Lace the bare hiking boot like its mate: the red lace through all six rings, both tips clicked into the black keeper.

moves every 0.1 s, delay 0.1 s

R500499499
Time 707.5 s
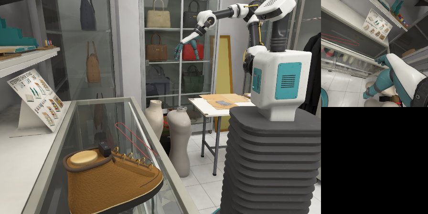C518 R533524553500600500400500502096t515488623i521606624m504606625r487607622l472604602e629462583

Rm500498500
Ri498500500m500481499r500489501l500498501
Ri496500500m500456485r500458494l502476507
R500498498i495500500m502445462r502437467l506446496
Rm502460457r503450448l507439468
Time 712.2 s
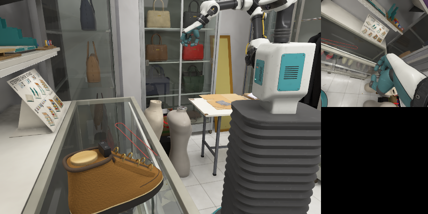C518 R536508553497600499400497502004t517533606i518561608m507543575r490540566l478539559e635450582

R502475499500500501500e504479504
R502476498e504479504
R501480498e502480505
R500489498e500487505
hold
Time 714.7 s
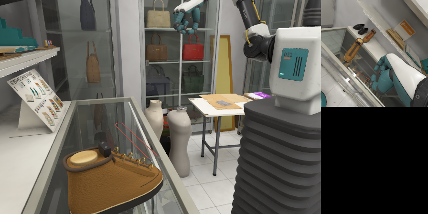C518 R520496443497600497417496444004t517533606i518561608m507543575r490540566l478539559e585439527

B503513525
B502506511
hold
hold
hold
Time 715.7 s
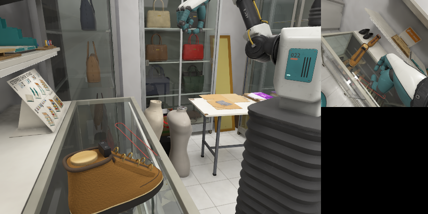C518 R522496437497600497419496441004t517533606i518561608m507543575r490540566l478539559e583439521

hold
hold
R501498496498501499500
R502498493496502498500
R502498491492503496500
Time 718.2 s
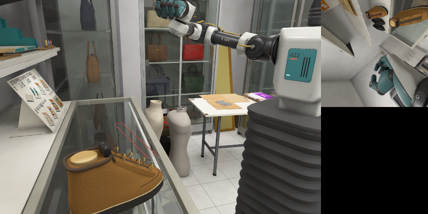C518 R490465429463433436480573434004t517533606i518561608m507543575r490540566l478539559e548497543

R458529522463506447500
R461538521463505446500e494555494
R465546518463505446500e497551492
R470556514464505446500e499553490
R474555512464506447500e501547488
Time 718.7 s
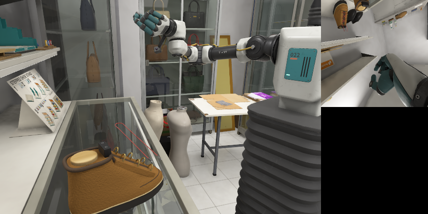C518 R471486441410465475518522404004t517533606i518561608m507543575r490540566l478539559e546525539

R479560509465507448500
R484564508467510448500
R489564507470512449500
R493561507475514452500
R497556507479515456500
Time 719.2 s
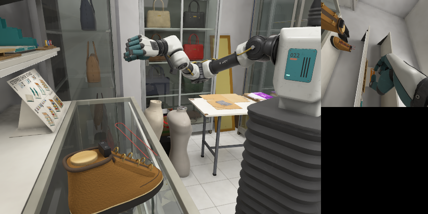C518 R462525447414550491484458411004t517533606i518561608m507543575r490540566l478539559e548545532

R502548508484515461500
R505542508489515466500
R508538508492514469500
R510533507493513471500
R511529508495513474500
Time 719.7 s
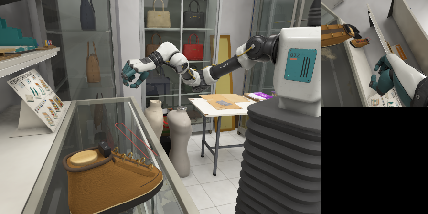C518 R466546451450586495443463427004t517533606i518561608m507543575r490540566l478539559e548551527

R512524507497512477500
R513520506499510479500
R513517505499509481500
R513514505500508484500
R512512505500508486500
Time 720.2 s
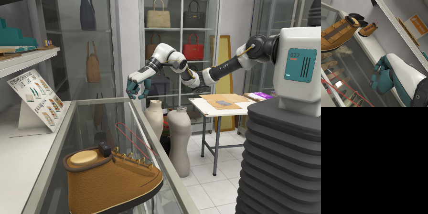C518 R474559456485599499420487441004t517533606i518561608m507543575r490540566l478539559e547553524

R511509504500507488500
R509506502501505491500
R507504501501504493500
R506503501501503495500
R504502500500501496500
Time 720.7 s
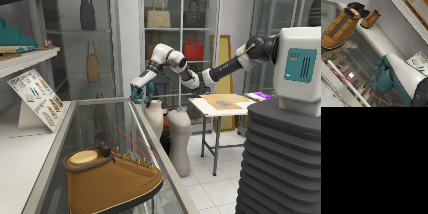C518 R479562457499600500415499448004t517533606i518561608m507543575r490540566l478539559e546554522

hold
R501498499500500500500
hold
hold
hold
R501512500
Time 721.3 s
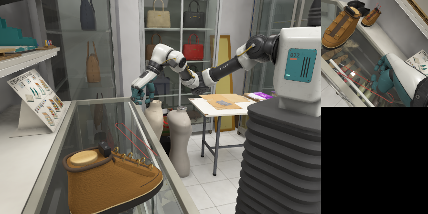C518 R479562457500600500415500448004t517533606i518561608m507543575r490540566l478539559e546553523

R501526501500501500500
R502537502
R502541502
R502544502
R502545502500501500500
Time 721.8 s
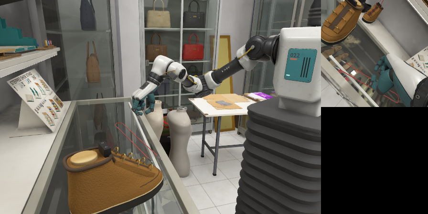C518 R479581459500600500414500448004t517533606i518561608m507543575r490540566l478539559e554561524

R502546502
R501544502
R501539502501501501500
R502532501
R502519500
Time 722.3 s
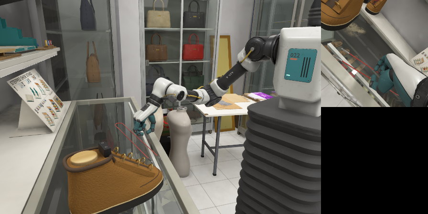C518 R479601460500600500413500450004t517533606i518561608m507543575r490540566l478539559e564572518

hold
hold
hold
R501499499
R502500499
R504502498
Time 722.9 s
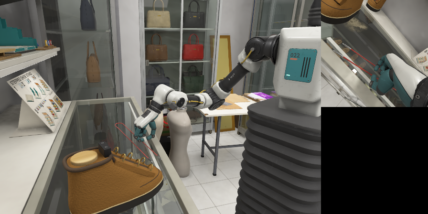C518 R480605460500600500413500450004t517533606i518561608m507543575r490540566l478539559e565573518

R504502498499499500500
R504502498
R503502499
R503502498
R501502499
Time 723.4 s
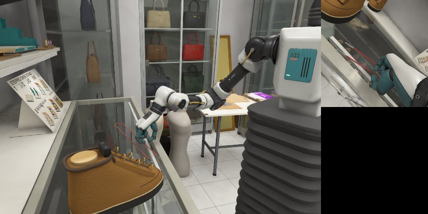C518 R481607460500600499414500449004t517533606i518561608m507543575r490540566l478539559e566573518

hold
R499501500
hold
R499501500
hold
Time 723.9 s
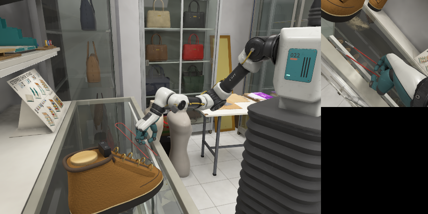C518 R481608460500600499414500449004t517533606i518561608m507543575r490540566l478539559e567574518

R500501500
R500501499
R499501499
R499500499
R499500500
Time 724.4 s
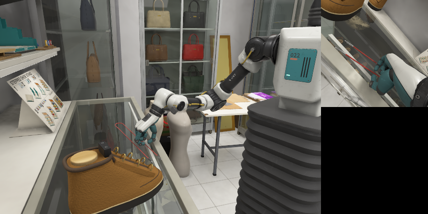C518 R480609460500600500414500449004t517533606i518561608m507543575r490540566l478539559e567574517

R500500500
R500500500
R500501499
R499501499
R499501499
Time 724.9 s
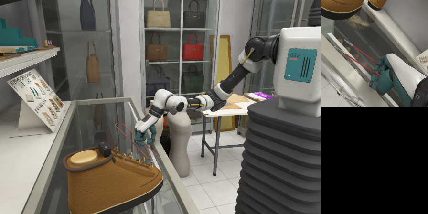C518 R480610460500600499414500449004t517533606i518561607m507543575r490540566l478539559e567574517

R499501500
R501498499
Ri499501501
R501499499
Ri500501500
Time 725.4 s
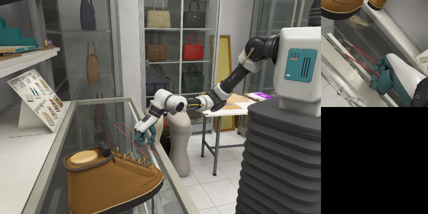C518 R479610460500600499414500449004t517533606i518561608m507543575r490540566l478539559e567574516

R501499500
hold
hold
R501499499501499499500
R502500499t500505500i500496501
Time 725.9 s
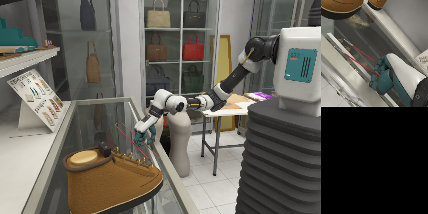C518 R480610460500600500414500449005t517533606i518561607m507543575r490540566l478539559e566574517

hold
Ri500495500
Ri501495500
Ri501495500
Rt500501500i501496500
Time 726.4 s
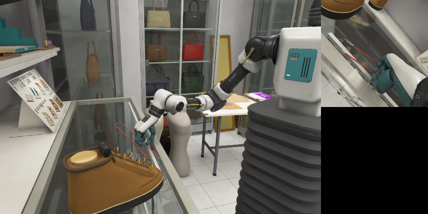C518 R480610460500600500414500448000t517538606i519554608m507543575r490540566l478539559e566574516

Rt500502500i500496500
Rt500504500i500496500
Rt500504500i500496500
Rt500505500
Rt502510494i502491494m500500498r500500499l501500499
Rt503519487i504483487m500500497r500500497l501500497
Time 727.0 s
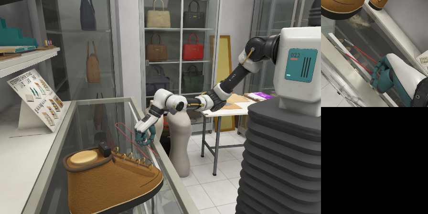C518 R480610460500600500414500448000t517539608i519552608m507543573r490540565l479539559e566574516

R501500500t505525480i506477480m500500497
R501496500m500500497r500500497l501500497
R501490499m500500497r500500497l501501498
R500479499m500500497l501501498
R500468499t505525480m500500497r500500497l500500498
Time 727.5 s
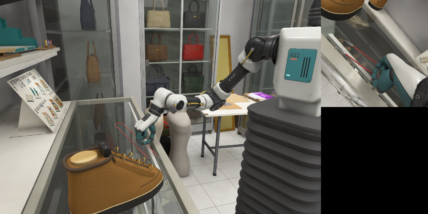C518 R480606460501600500414501448000t517540608i519551608m507544569r490540561l479540555e565573518

R500457499m500500497l500500498
R500450498m500500497r500501497l500500498
R499446497500497501500m500500497l500501498
R497446496501494503500m500500497
R494451494501489505500m500501498r499501499l500501499
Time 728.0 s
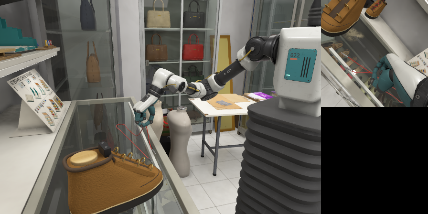C518 R479582460498600501416499445000t517540608i519551608m507544564r490541557l479540552e555559526

R490457491501485507500l500501499
R488464489502483509500r500501499
R488471489502482509500r500501499
R489476489502482509500
R489480490502483509500r500501499
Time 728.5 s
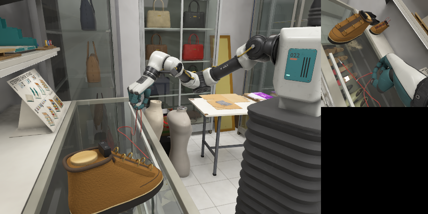C518 R473565455484599502437491423000t517540608i519551608m507545563r490542556l478541551e547552525

R489482490501483509500
R488484491501482509500
R488484491502482509500
R489484490502482509500
R489484490502483509500
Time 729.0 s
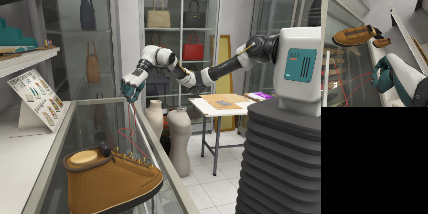C518 R465556450467594496469485406000t517540608i519551608m507545563r490543556l478541551e542552519

R489484491502483509500
R489485491502482509500
R489485491502482509500
R489484492502482509500
R489484491502482509500
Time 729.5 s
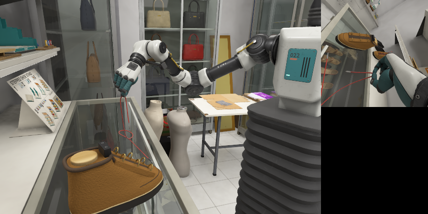C518 R459550446457589488498486401000t517540608i519551608m507545563r490543556l478541551e536550510

R489484491501483509500
R489485491501483509500
R489484492502482509500
R489485493502483509500
R494489495501489506500
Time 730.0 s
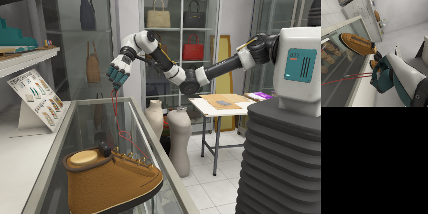C518 R452542441449582474533491406000t517540608i519551608m507545563r490543556l478541551e529546498

hold
hold
hold
hold
hold
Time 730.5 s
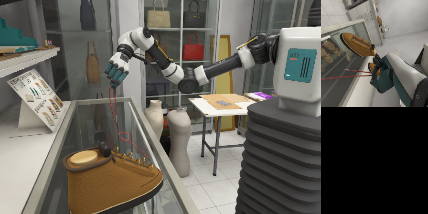C518 R452542441448581474534491406000t517540608i519551608m507545563r490543556l478541551e529545497

R502498500
hold
hold
hold
hold
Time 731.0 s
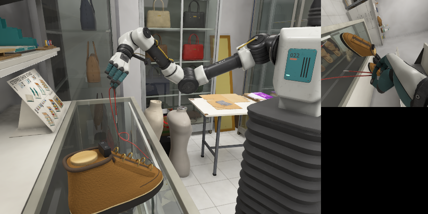C518 R452542441448581474534491406000t517540608i519551608m507545563r490543556l478541551e529545497

hold
hold
B501501502
B508508511
B518520526
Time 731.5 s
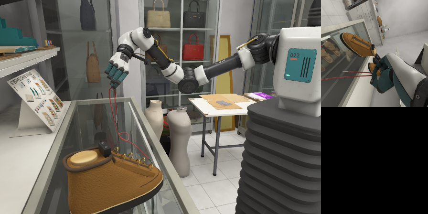C518 R452541439449581473535491407000t517540608i519551608m507545563r490543556l478541551e528545494

R500499493501500500500 B526530538
B528533542
B525529537
B516518523
hold
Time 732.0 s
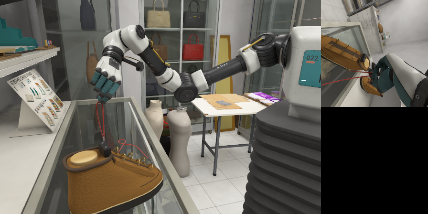C518 R453542390453582468547493412000t517540608i519551608m507545563r490543556l478541551e521545461

hold
hold
hold
hold
hold
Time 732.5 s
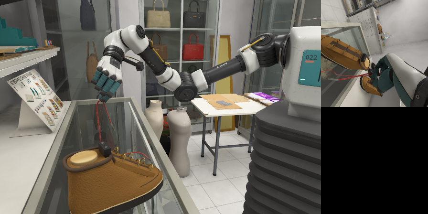C518 R453541395453582467547491412000t517540608i519551608m507545563r490543556l478541551e521545461

hold
hold
hold
hold
hold
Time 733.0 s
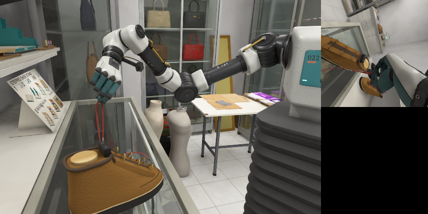C518 R453542395452582467547492412000t517540608i519551608m507545563r490543556l478541551e521545461

hold
hold
hold
hold
hold
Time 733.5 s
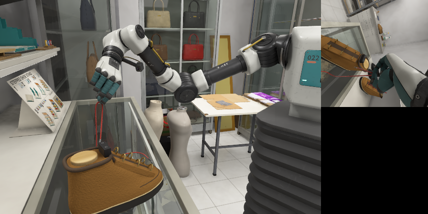C518 R453542395453582467547492412000t517540608i519551608m507545563r490543556l478541551e521545461

hold
hold
hold
hold
hold
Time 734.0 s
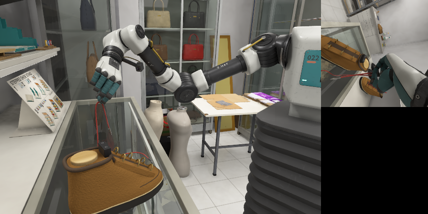C518 R453542395453582467547492412000t517540608i519551608m507545563r490543556l478541551e521545461

hold
hold
hold
hold
hold
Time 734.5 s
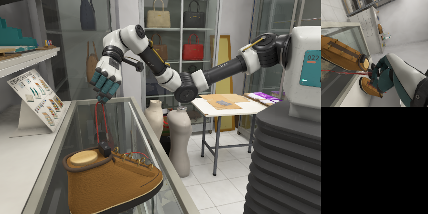C518 R453542395453582467547492412000t517540608i519551608m507545563r490543556l478541551e521545461

hold
hold
hold
hold
hold
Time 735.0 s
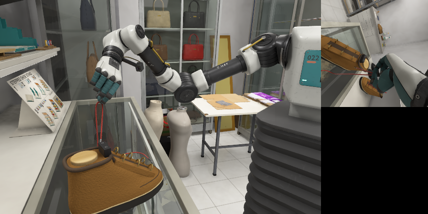C518 R453542395453582467547492412000t517540608i519551608m507545563r490543556l478541551e521545461

hold
hold
hold
hold
hold
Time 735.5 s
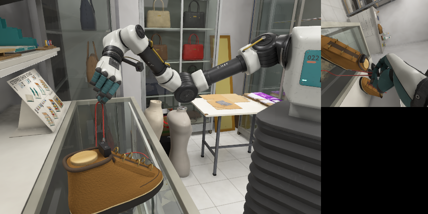C518 R453542395453582467547492412000t517540608i519551608m507545563r490543556l478541551e521545461

hold
hold
hold
hold
hold
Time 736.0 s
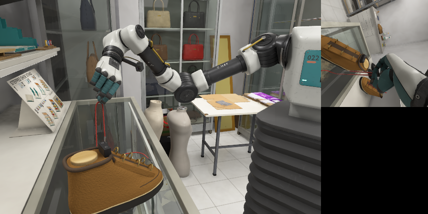C518 R453542395453582467547492412000t517540608i519551608m507545563r490543556l478541551e521545461

hold
hold
hold
hold
hold
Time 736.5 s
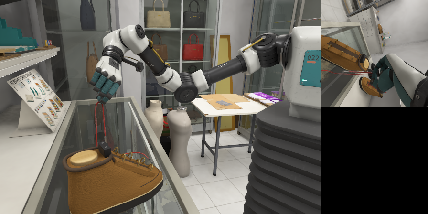C518 R453542395453582467547492412000t517540608i519551608m507545563r490543556l478541551e521545461

hold
hold
hold
R507491492500498502500
R512483484501497504500
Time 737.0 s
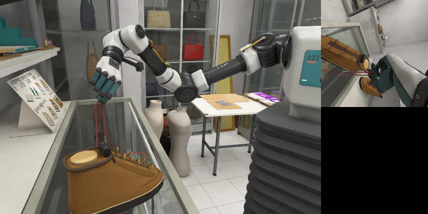C518 R454540393452581466549492413000t517540608i519551608m507545563r490543556l478541551e521545460

R516478478501496505500
R517477477501495506500
R517477476501495506500
R516480478501495506500
R513492484
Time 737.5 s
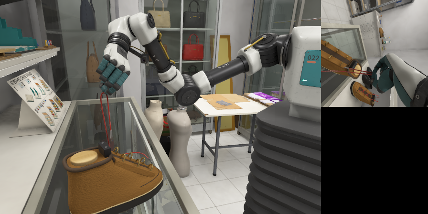C518 R461530382447577464555499417000t517540608i519551608m507545563r490543556l478541551e521544448

R508503490501498502500
R505505496500499501500
hold
hold
hold
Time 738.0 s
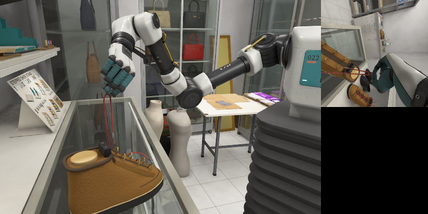C518 R462532380446576463557500418000t518540608i519551608m507545563r490543556l478541551e522546446

hold
R501498499
hold
hold
hold
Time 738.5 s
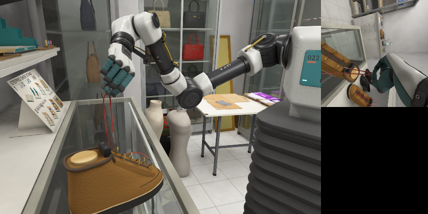C518 R462532380446576463557500418000t518540608i519551608m507545563r490543556l478541551e522546446

hold
hold
hold
hold
hold
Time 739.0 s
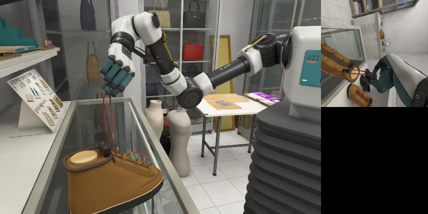C518 R462532380446576463557500418000t518540608i519551608m507545563r490543556l478541551e522546446

hold
hold
R502506500
R502514501
R501517501
